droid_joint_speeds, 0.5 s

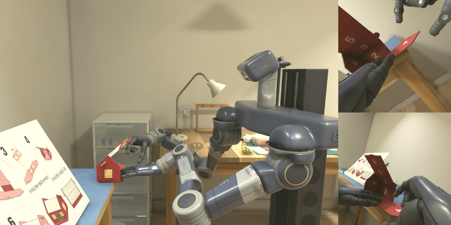R joints 81 43 -50 96 111 -70 -32, 479 -285 861, 36 72 -60, 67 24 70, 38, tips 15 10 125, 15 82 126, 6 44 74, -10 41 65, -21 39 59. L joints -10 66 -77 91 5 -91 76, 486 -159 768, 41 -7 -91, -89 18 -42, 29, tips 56 -104 74, 27 -144 97, 4 -154 102, -18 -145 98, -40 -123 85. Torso joints 341. Base. Camera 563 858 1231, -20 -97 -15, -98 21 0

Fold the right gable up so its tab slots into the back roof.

[0.25, -0.17, -0.22, 0.30, -0.37, 0.23, 0.79, 0.62, 0.000, -0.010, 0.000, 0.000, 0.011, 0.000, 0.000, 0.000, 0.006, 0.000, 0.000, 0.007, 0.000, 0.000, 0.004, 0.00, 0.00, 0.00, 0.00, 0.00, 0.00, 0.00, 0.85, 0.000, 0.000, 0.000, 0.000, -0.004, -0.004, 0.000, 0.000, 0.000, 0.000, 0.000, 0.000, 0.000, 0.000, 0.000, -0.002, 0.000, 0.000, 0.000]
